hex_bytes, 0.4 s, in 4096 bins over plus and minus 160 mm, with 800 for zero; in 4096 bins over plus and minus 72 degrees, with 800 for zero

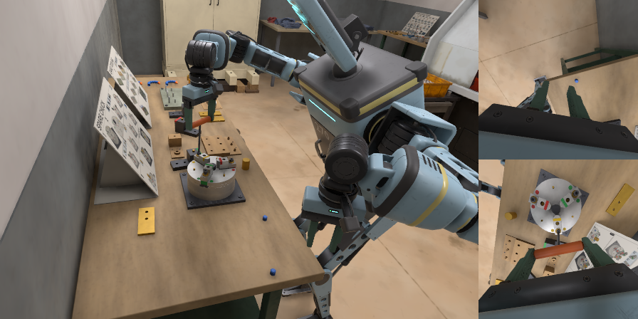R -91 432 904, -1 100 0, -60 -1 -80, 89. L 209 479 462, 0 100 0, -97 0 23, 36. Base. Camera 661, 4 53 85, 100 -8 0

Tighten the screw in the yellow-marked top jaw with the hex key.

7F38217F67FE801D9147F800800800800800800AC5800800800
